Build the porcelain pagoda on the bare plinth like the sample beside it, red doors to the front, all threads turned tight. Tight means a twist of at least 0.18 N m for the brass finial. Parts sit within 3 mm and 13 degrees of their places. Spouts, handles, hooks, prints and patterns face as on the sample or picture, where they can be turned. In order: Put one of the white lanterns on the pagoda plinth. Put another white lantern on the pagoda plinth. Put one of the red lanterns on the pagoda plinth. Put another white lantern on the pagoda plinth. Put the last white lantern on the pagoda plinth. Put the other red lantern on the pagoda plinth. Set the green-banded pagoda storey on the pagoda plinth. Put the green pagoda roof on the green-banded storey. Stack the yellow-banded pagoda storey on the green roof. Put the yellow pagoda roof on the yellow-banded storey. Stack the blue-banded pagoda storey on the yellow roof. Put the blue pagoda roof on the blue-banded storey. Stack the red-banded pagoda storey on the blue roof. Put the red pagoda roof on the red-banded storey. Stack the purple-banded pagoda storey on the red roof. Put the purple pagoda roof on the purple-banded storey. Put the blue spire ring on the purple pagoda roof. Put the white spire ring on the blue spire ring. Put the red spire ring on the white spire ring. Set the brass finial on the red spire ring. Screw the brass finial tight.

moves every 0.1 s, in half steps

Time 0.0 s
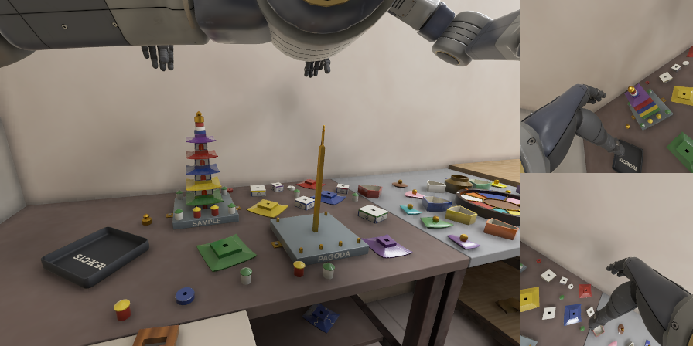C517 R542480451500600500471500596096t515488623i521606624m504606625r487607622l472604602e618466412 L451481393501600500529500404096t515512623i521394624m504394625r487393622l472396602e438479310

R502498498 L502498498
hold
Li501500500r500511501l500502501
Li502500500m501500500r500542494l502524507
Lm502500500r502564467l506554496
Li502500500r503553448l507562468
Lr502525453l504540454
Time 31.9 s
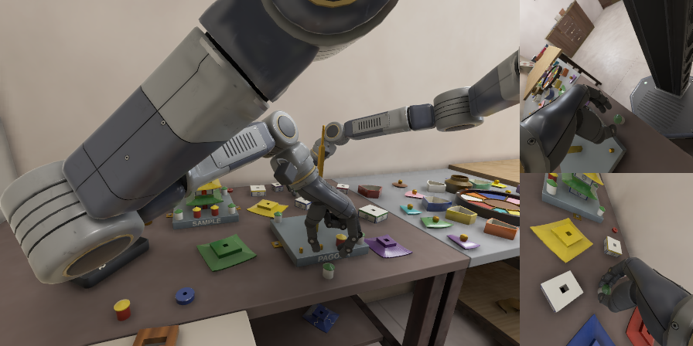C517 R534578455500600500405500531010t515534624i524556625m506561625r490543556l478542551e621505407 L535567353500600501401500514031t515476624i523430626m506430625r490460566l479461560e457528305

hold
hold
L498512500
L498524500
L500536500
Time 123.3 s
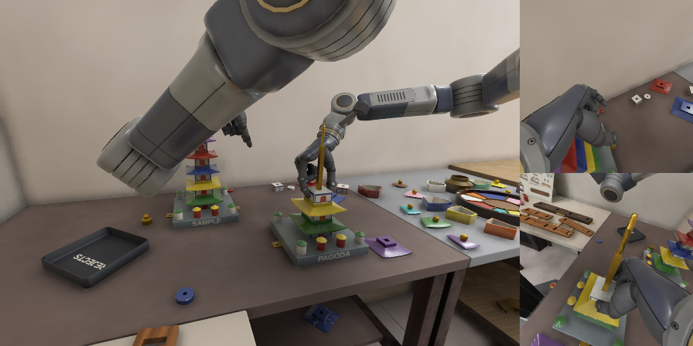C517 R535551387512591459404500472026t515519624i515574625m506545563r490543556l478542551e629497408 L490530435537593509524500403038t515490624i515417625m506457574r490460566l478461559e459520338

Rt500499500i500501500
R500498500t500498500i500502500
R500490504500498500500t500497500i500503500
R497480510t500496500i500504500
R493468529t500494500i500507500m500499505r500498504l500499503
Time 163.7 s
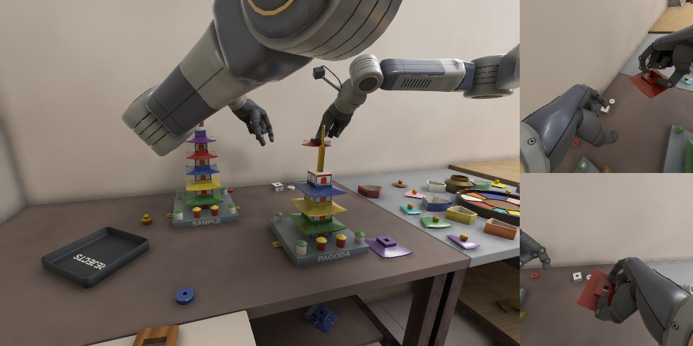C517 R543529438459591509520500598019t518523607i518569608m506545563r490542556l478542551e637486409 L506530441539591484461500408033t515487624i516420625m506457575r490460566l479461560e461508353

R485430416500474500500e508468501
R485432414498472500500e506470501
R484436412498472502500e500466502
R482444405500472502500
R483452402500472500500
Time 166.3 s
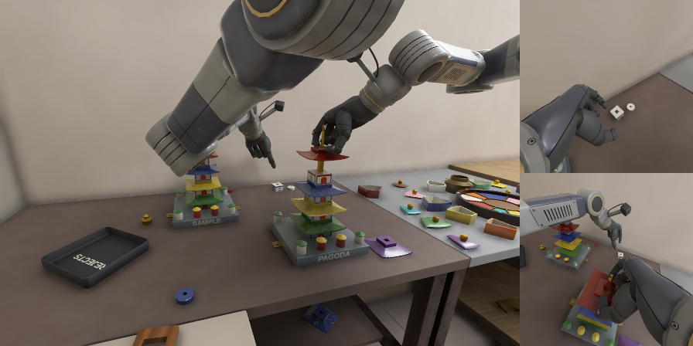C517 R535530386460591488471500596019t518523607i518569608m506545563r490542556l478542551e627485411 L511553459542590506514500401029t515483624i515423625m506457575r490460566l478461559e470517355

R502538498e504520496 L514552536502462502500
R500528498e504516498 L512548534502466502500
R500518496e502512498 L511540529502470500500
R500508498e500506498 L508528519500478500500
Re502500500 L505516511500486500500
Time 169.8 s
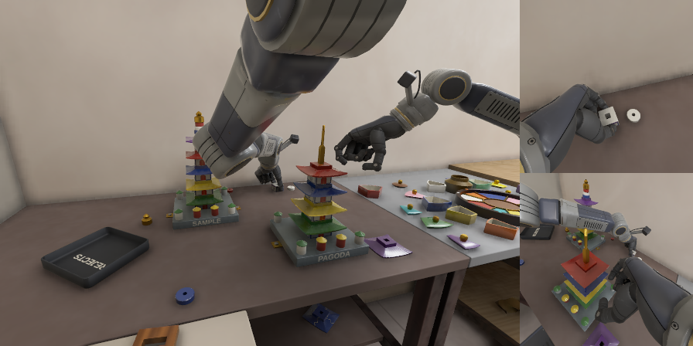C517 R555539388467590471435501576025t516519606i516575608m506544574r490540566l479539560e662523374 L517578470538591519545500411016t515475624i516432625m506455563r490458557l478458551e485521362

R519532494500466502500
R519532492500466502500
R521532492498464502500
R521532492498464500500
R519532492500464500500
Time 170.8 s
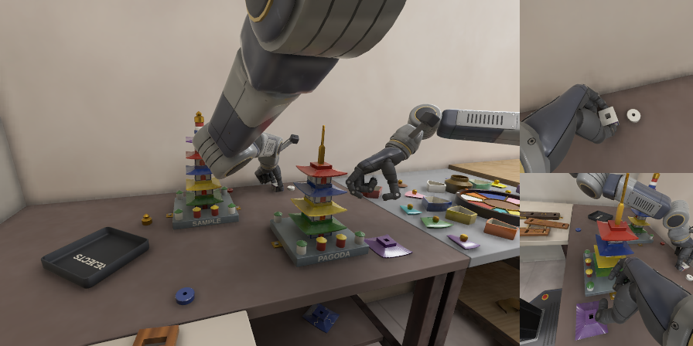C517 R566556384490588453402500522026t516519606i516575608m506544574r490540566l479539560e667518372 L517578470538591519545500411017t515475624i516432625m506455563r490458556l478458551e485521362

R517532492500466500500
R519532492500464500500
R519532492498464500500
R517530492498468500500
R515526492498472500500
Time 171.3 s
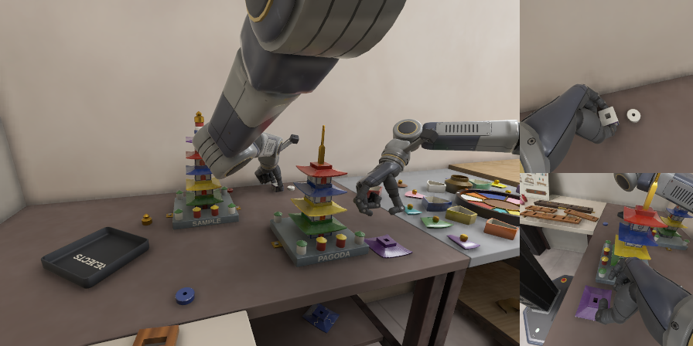C517 R573566382507587451401500486026t516519606i516575608m506544574r490540566l479539560e662519378 L517578470538591519545500411017t515475624i516432625m506455563r490458556l478458551e485521362

R511518493500478500500
R507512495500486500500
R502506496500494498500
hold
hold
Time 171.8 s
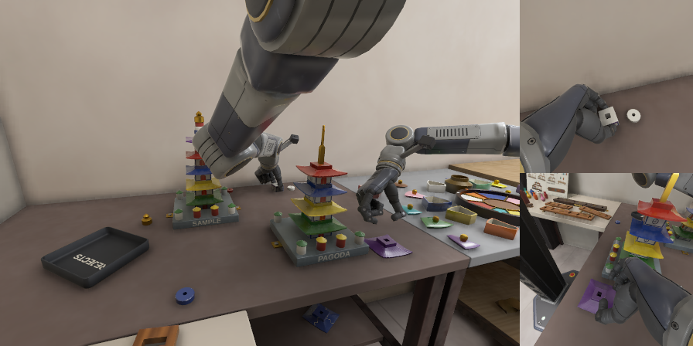C517 R575569382513586451403500474026t516519606i516575608m506544574r490540566l479539560e660519380 L517578470538591519545500411017t515475624i516432625m506455563r490458556l478458551e485521362

hold
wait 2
L498496500
Lt503479494
hold
hold
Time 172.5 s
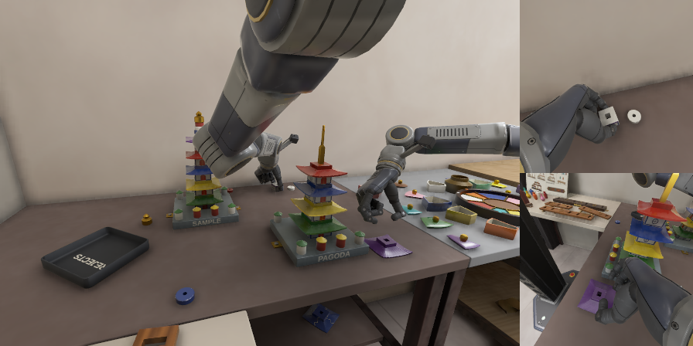C517 R574569382513586452403500474026t516519606i516575608m506544574r490540566l479539560e660519380 L517578471538591519545500411017t516475624i516432625m506455563r490458556l478458551e485521362

R499510494e498500502 L498488496
R499524488e498504498 L498472496
R502538484 L501452492500502500500
R502544482t501503500i501495499 L504436486500506500500
R502538484t501504500 L505436474500516500500
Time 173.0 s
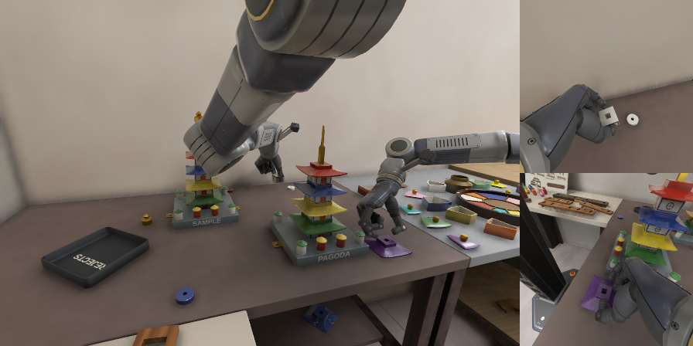C517 R575578378513586451403500474023t516520606i517573608m506544574r490540566l479539560e659522378 L517567469538591518542500409017t516475624i516432625m506455563r490458556l478458551e481520361

R503528488i501495500 L506446460500526500500
R501514494i500495500 L507450451500532500500e460496476
Rt500502500i500495500 L510448445500534500500e460492478
Ri500495500 L512446445498536500500e464492478
Rt500503500i500495500 L512448443498536500500e470490483
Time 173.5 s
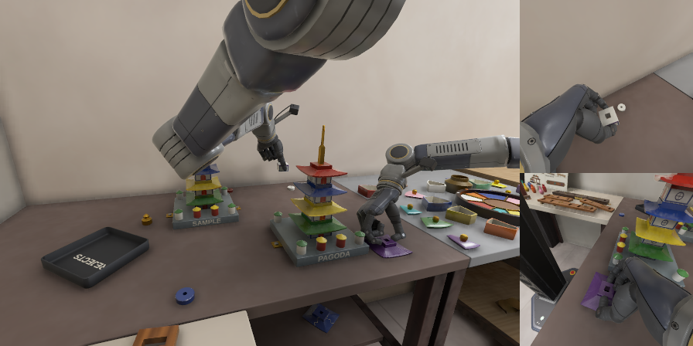C517 R575581378513586451403500474016t517523606i517566608m506544574r490540566l479539560e659523376 L520553454541591505512500401017t516475624i516432625m506455563r490458556l478458551e471519355

Rt500501500i500499500l500500499 L512448445500536498500e472488483
Rt500505498i501495497m500500498r500500498l500500498 L512448445500536498500
Rt501509497i502491495m500500497r500500497l501500497 L512448443498536500500
Rt501511497i502489495m500500497 L512446445498536500500
Rt501511496i502487494m500500497r500500497l501501497 L512446445500536500500
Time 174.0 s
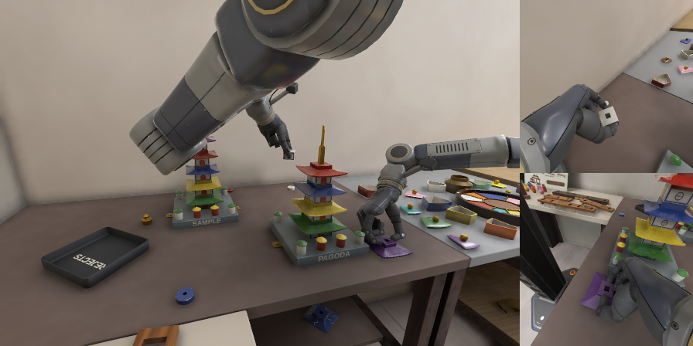C517 R575581378513586451403500474014t517525606i518566608m506544571r490540564l479539557e659523376 L523538439541591491478500402017t516475624i516432625m506455563r490458556l478458551e464515350

Rm500500497r500500497 L512450443500536500500
Rm500500497l500500498 L512452443498536500500
Rm500500497r500500497l500500498 L515452441498536500500
L515452441500536500500e488480503
Rt500511495m500500497r500500497l500501498 L513454439500536500500e489478505
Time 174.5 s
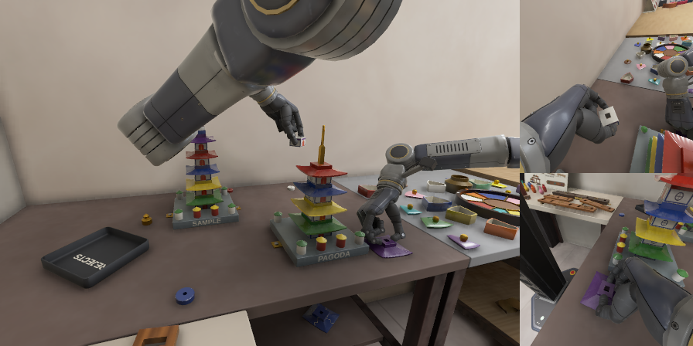C517 R575581378513586452403500474014t518526607i517566608m506544567r490540560l479540554e659523376 L527527424536591479449500414017t516475624i516432625m506455563r490458556l478458551e461511350

L515456437498536500500e493482505
Rm500500497r500501498l500501498 L515458437498536500500e497484508
L515458437498536500500e497484508
L517460435498536500500e499484510
Rm500501499r499501499l500501499 L517460435498536500500e501484512
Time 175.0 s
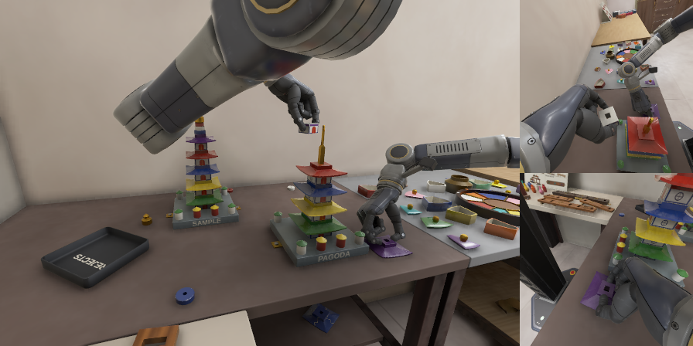C517 R575581378513586451403500474014t518526607i517566608m506544564r491541557l479541552e659523376 L531514405525591467421500439017t516475624i516432625m506455563r490458556l478458551e459507351

L517458437500536500500e501484512
L515458437500534500500e504484515
Rr500501499 L515462437498534500500e504484515
L514472447498528500500
L511482459500522500500
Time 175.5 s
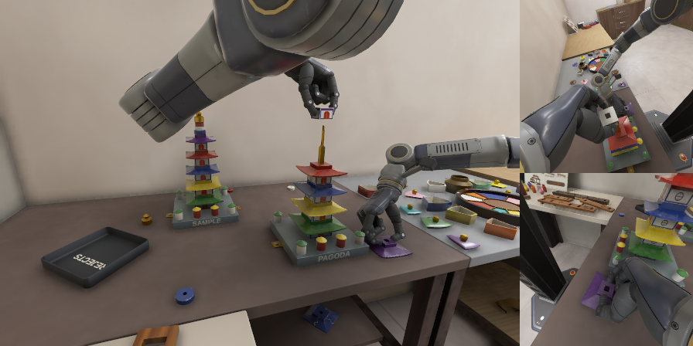C517 R575581378513586452403500474015t518526607i517566608m506545563r490542556l478542551e659523376 L534505389514591461406500465017t516475624i516432625m506455563r490458556l478458551e460503355

L505496474500514500500
L504508486498506498500
R500500498
L500504496500502500500
L500500498
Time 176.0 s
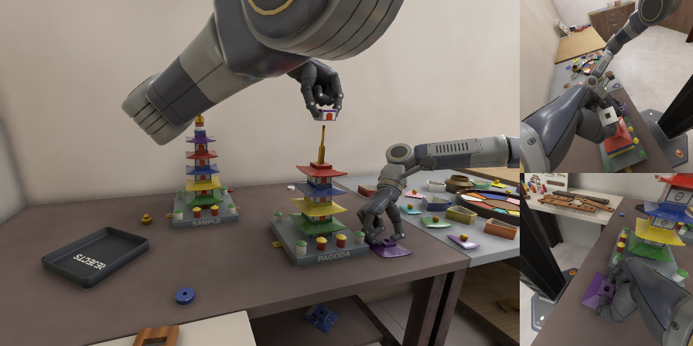C517 R575581378513586452403500474015t518526607i517566608m506545563r490542556l478542551e659523376 L535506386512591460404500471017t516475624i516432625m506455563r490458556l478458551e461504355

hold
L500500498
L498506498
L498512500
L498522500
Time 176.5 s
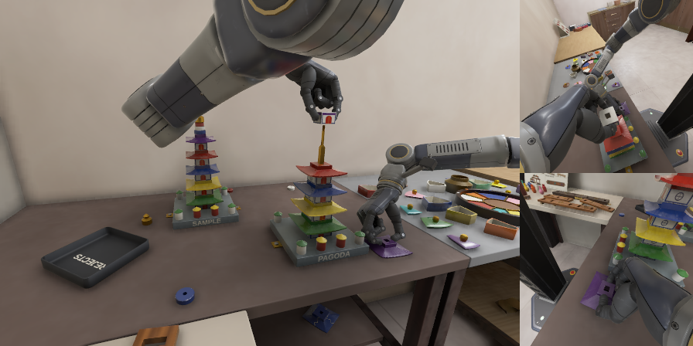C517 R575581378513586452403500474015t518526607i517566608m506545563r490542556l478542551e659523376 L535508387512591460404500471017t516475624i516432625m506455563r490458556l478458551e461505354

L500530498500502500500
L500538496
L500544498
L500544498e500522484
L500540498e498518484
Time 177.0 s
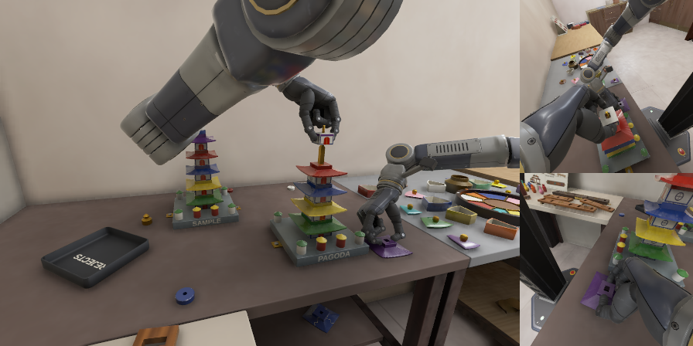C517 R575581378513586452403500474015t518526607i517566608m506545563r490542556l478542551e659523376 L535519387512591459404500472017t516475624i516432625m506455563r490458556l478458551e462511351

L500534498
L500528498
Rt499511495r500501500 L500526498
L500526498
L500524498
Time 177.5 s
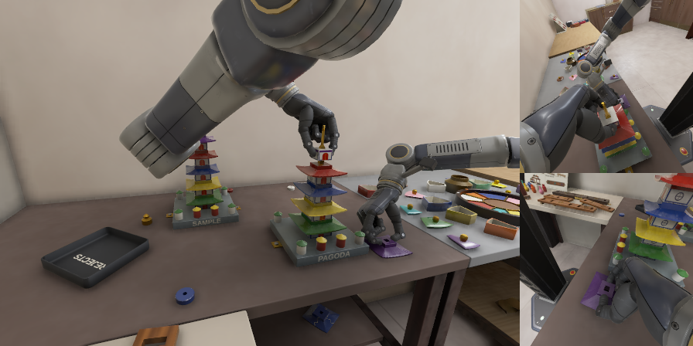C517 R575581378513586452403500474015t518526607i517566608m506545563r490543556l478542551e659523376 L535528387512591459404500472017t516475624i516432625m506455563r490458556l478458551e462516347

L500520498
L500510498
hold
hold
R500490498 L500500498500498500500t501489498i501510498
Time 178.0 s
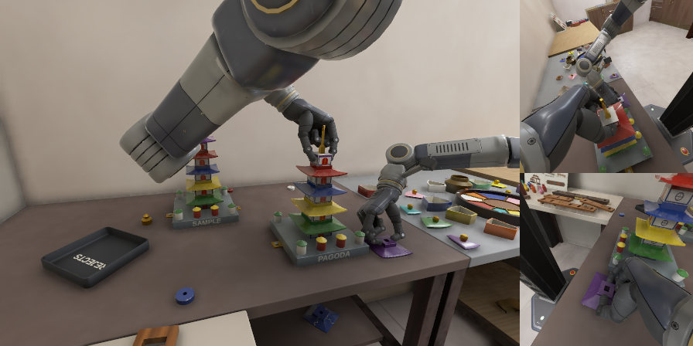C517 R575581378513586452403500474015t517526607i517566608m506545563r490543556l478542551e659523376 L535530387512591459404500471017t516475624i516432625m506455563r490458556l478458551e463517346

R500476498 Lt500500499i500501500
R498452498e509482511 Lt500502500i500499500
R496432500e508474517 Lt500503500i500497500
R488418501500498500500e503472525 L498490502t500503500i500496500
R480408502e496470534 L495478511t500506500i500493500m500501503r500501502l500501501
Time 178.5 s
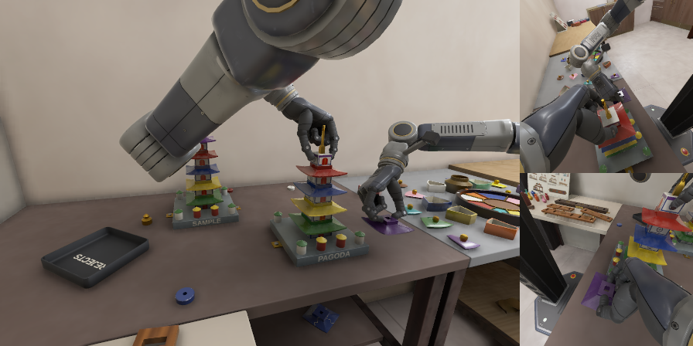C517 R574566378513587452403500474015t517526607i517566608m506545563r490543556l478542551e661518380 L535529387512591459404500471022t516479624i516429626m506455563r490458556l478458551e463517347

R475404503e490468539 L489466529m500501506r500503503l501503503
R474402503e485466543 L481464544t499504500i499496500r500502506l501502505
R474402503500498500500e481464544 L467480541502504500500m500500506r500501504
R472404503e477460546 L451502523502506500500m500500505r500500503l500500502
R472404501e475456544 L432524497502508500500m500501505r500500502l500500503
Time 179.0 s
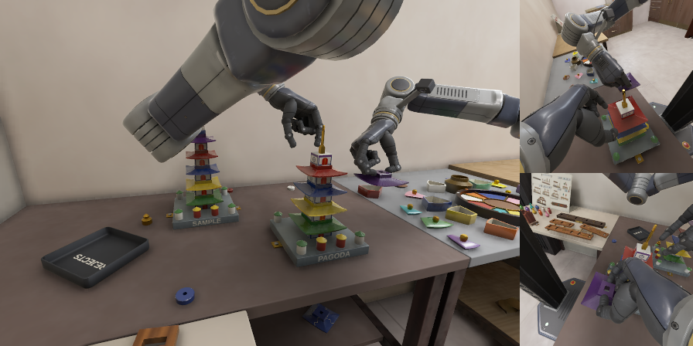C517 R566537380514587452404500473015t517526607i517566608m506545563r490543556l478542551e657508391 L525524396511591460404500474029t515484624i515423626m506456571r490460562l479461556e462511352

R472402501e473454543 L418540475502512502500r500500502e469504456
R470404503e467452543 L418550461502514502500r500500502l500500503e458496443
R465406504498498502500e461450542 L421552453504514500500m500500501r500500502e455490437
R459410508e453446543 L426552446504514500500r500500502e457488433
R449420510 L430554440502514500500r500500502e463490432
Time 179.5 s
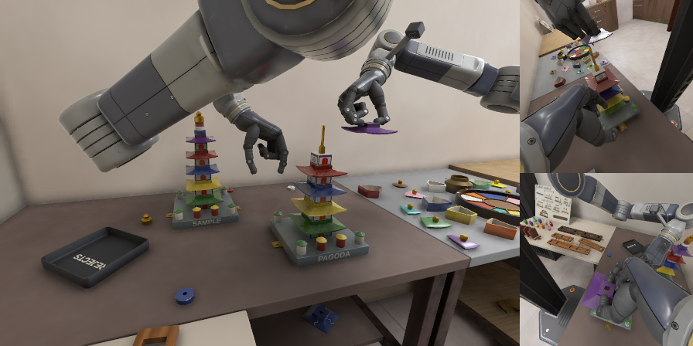C517 R556511382514587452404500472015t517526607i517566608m506545563r490543556l478542551e647494403 L503539384506592461401500486029t515484624i515423626m506457574r490460565l478461559e451510335

R434442511500500500500 L437554435502514500500e467486430
R426468512 L441552429502514502500e474490429
R424490514 L446552426502514502500e478488429
R432506513500498500500 L448552426502514500500e486494428
R459516508 L448552426502514500500e494502429
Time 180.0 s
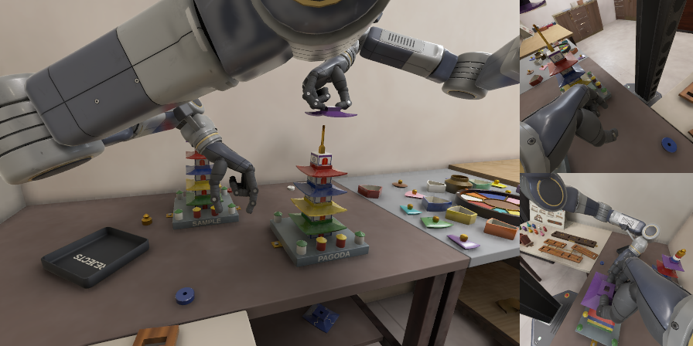C517 R536506385515586452405500470015t517526607i517566608m506545563r490543556l478542551e627486411 L487554364501593463400500499029t515484624i515423626m506457574r490460566l478461559e445508314

R484520502 L450552424502514500500e491488433
R498512500 L450552424502512500500e493484435
L450550426504512502500e501494438
L455546431502512500500e508504447
L460540441502512500500e509502459
